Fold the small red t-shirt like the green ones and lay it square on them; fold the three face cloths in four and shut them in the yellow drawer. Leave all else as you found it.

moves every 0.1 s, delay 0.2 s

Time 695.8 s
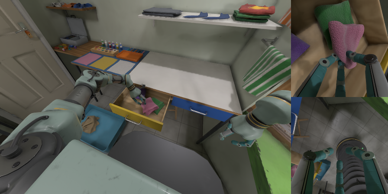C548 R595614292500600500462500407037t500474647i524513647m477514647e639541239 L492659377550582472571442459009t500527646i504501648m495502648e433573342 E522548

L501481500499497497500
L501481500499497497500
L501482500499497497500
L501481501499497498500
L500481501499497498500
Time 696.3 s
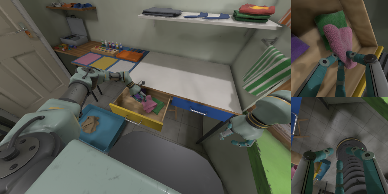C548 R595614292500600500462500407037t500474647i524513647m477514647e639541239 L493651378554579472570439464009t500527646i505501648m495502648e429569342 E522548

L500481500499497498500
L498482500499496497500
L496483500499496497500
L493483500499496497500m529511478
L492484500499496497500
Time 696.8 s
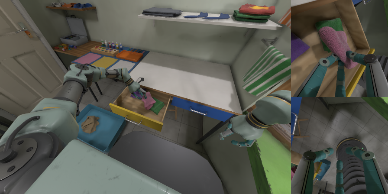C548 R595614292500600500462500407037t500474647i524513647m477514647e639541239 L493643378559577474570436468009t500527646i505502648m495503648e425565341 E522548

L491484500499495497500
L491484501499495497500
L491484501499495497500
L492485501499496498500
L493487500499497498500
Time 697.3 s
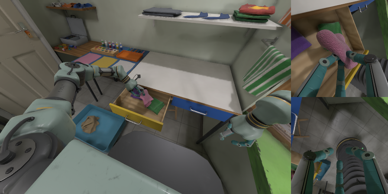C548 R595614292500600500462500407037t500474647i524513647m477514647e639541239 L490636379564574477569432474009t500527646i505502648m495503648e418562339 E522548

L495490499499498499500
L496493499499498499500
hold
L499497499
hold
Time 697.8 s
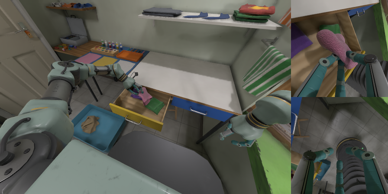C548 R595614292500600500462500407037t500474647i524513647m477514647e639541239 L487632380566572479569431479009t500527646i505502648m495503648e414560338 E522548

hold
hold
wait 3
L497500498
L495502496
L492505494
